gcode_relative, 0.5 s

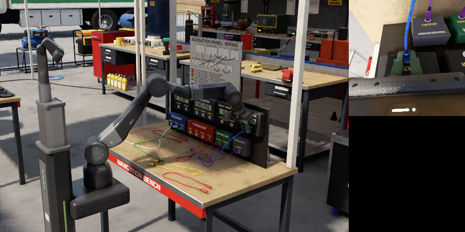R 736 -345 203, 48 1 -88, -1 100 1, 12. Base. Camera -793 -1802 878, 57 77 -28, 81 -59 0

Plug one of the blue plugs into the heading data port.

G91 G1 X-8.4 Y-0.9 Z-0.7 A-0.2 B0.0 C0.0 S27.7
M100 (base) 0.8 -0.1 0.1
